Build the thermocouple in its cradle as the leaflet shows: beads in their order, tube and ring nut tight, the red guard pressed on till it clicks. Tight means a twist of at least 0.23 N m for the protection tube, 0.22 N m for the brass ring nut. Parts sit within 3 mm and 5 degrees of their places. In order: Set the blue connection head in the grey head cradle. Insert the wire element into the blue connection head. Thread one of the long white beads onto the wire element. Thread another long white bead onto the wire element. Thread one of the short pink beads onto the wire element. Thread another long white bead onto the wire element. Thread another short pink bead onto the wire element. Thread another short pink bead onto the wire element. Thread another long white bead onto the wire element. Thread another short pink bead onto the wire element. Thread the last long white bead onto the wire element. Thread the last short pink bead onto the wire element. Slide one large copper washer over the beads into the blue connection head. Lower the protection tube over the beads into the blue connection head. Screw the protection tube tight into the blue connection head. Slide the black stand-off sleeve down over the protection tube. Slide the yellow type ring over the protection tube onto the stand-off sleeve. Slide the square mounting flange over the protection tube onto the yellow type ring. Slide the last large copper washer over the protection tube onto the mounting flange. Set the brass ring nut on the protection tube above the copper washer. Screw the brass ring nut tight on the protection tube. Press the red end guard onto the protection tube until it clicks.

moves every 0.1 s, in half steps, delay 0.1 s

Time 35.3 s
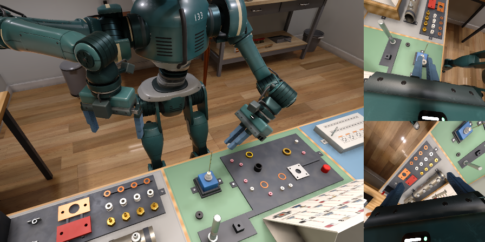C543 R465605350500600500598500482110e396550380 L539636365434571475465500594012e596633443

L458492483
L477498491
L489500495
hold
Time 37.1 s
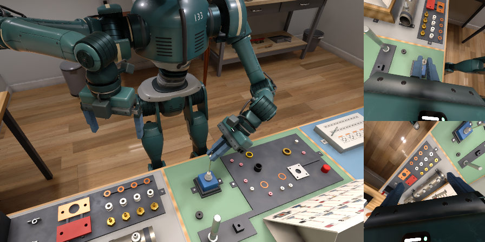C543 R465606350500600500598500482110e396550380 L526648361434571476466500594012e588635439

L500580500
L500562500
L500540500
L500522500
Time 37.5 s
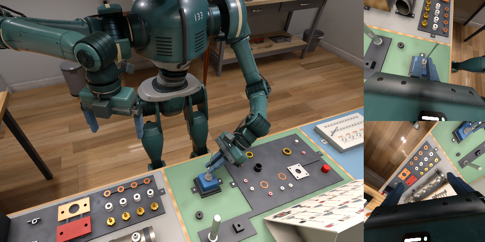C543 R465605350500600500598500482110e396550380 L526663361433571476466500594012e585640444

L500508500
L500504500500500500510
hold
hold
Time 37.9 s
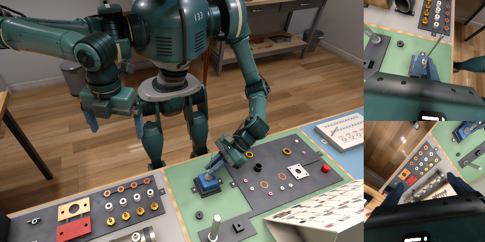C543 R465605350500600500598500482110e396550380 L526665361433571476466500594018e585640445

hold
hold
hold
hold
